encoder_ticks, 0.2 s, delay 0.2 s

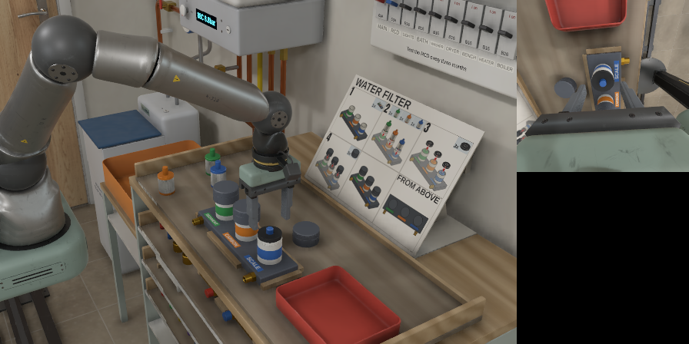R joints 79 40 58 101 -39 61 -97, 446 -310 131, 0 0 -100, -100 0 0, 63. Torso joints 524. Camera -64 -1145 752, 44 76 -47, 86 -50 0
2947,2505,2714,3203,1606,2743,949,63,524

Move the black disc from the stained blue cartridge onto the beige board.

2935,2522,2692,3214,1587,2716,960,63,524
